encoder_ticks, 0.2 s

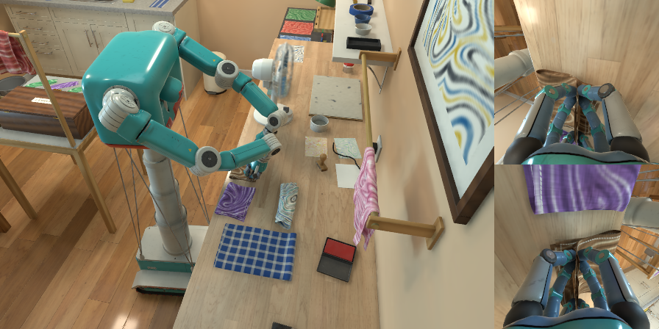R joints 51 12 -49 54 68 -95 -85, 433 -82 937, -39 14 -91, -52 79 34, 6, tips 0 -9 122, 10 0 122, 0 10 121, -9 0 121. L joints 73 -1 -97 22 116 -82 -110, 453 46 939, -41 -4 -91, 71 62 -34, 7, tips 0 11 121, 8 0 121, 0 -9 121, -10 0 122. Torso joints 648. Base. Camera 507 -1156 2011, -6 72 -69, 100 7 -1
2632,2182,1485,2658,2821,971,1083,6,0,-9,122,10,0,122,0,10,121,-9,0,121,2878,2040,943,2301,3364,1111,801,7,0,11,121,8,0,121,0,-9,121,-10,0,122,648,0,0,2048

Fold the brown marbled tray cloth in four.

2632,2182,1485,2658,2821,971,1083,0,0,-8,121,5,0,119,0,6,119,-5,0,119,2878,2040,943,2301,3364,1111,801,0,0,9,120,5,0,120,0,-6,119,-5,0,119,648,0,0,2048
